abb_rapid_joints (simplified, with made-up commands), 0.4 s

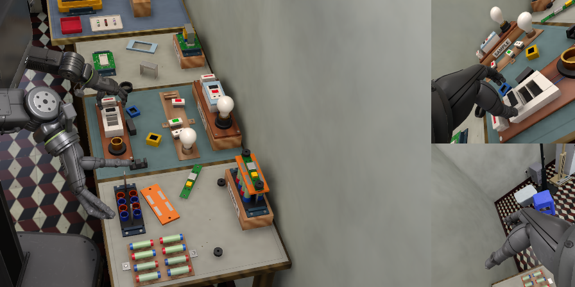R joints 23 127 -19 141 -121 64 15, 424 -429 530, 92 0 -39, -19 -88 -44, 81, tips 13 -10 103, 18 89 104, 3 90 105, -11 90 102, -24 88 86. L joints -44 15 5 126 -5 -45 29, 282 297 78, 8 3 -100, -96 -26 -8, 59, tips 13 -2 104, 20 -74 105, 6 -74 105, -8 -34 50, -18 -33 46. Torso joints 884. Base. Camera 565 -1099 1339, 3 70 -71, 100 2 6
T_ROB_R: MoveAbsJ [23.0,127.5,-19.0,140.5,-120.7,63.9,15.4], v10, fine, tool0;
T_ROB_R: g_MoveTo 80.6;
T_ROB_R: Set_thumb [12.5,-10.4,103.3];
T_ROB_R: Set_index [17.8,89.0,104.3];
T_ROB_R: Set_middle [3.3,89.6,105.3];
T_ROB_R: Set_ring [-10.6,89.9,102.2];
T_ROB_R: Set_little [-23.6,87.9,85.8];
T_ROB_L: MoveAbsJ [-43.8,15.4,5.5,126.4,-4.8,-44.5,29.4], v10, fine, tool0;
T_ROB_L: g_MoveTo 59.3;
T_ROB_L: Set_thumb [12.9,-2.3,104.4];
T_ROB_L: Set_index [19.8,-74.0,105.3];
T_ROB_L: Set_middle [5.9,-74.3,104.7];
T_ROB_L: Set_ring [-8.2,-34.3,49.7];
T_ROB_L: Set_little [-18.0,-33.3,45.6];
Set_torso [883.8];
Set_base [0.0,0.0,0.0];

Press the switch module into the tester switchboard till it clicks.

T_ROB_R: MoveAbsJ [23.0,127.4,-19.0,140.6,-120.8,64.0,15.5], v10, fine, tool0;
T_ROB_L: MoveAbsJ [-43.3,10.5,5.9,123.0,-16.4,-31.4,33.3], v60, fine, tool0;
T_ROB_L: g_MoveTo 58.7;
T_ROB_L: Set_thumb [12.6,-3.2,104.4];
T_ROB_L: Set_index [19.7,-75.0,105.2];
T_ROB_L: Set_middle [4.9,-74.6,104.8];
T_ROB_L: Set_ring [-8.2,-34.1,52.7];
T_ROB_L: Set_little [-18.1,-33.4,47.0];
